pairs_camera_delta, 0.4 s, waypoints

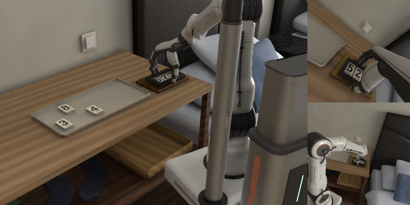R 46 -120 1753, -5 85 52, -72 -40 57, 83, tips 21 15 177, 33 120 179, 9 119 178, -14 61 80, -31 59 73. Base. Camera 785, 1 -87 -48

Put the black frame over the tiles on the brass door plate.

position x=-2 y=+0 z=+2 rotation rx=+1.0 ry=+0.8 rz=-0.4 grip=-15 thumb thumb_x=+2 thumb_y=+15 thumb_z=-1 index index_x=+0 index_y=-7 index_z=+0 middle middle_x=+0 middle_y=-8 middle_z=-1 ring ring_x=+0 ring_y=+0 ring_z=+0 little little_x=+1 little_y=-1 little_z=+1 | base forward=+0 left=+0 turn_left=+0.0
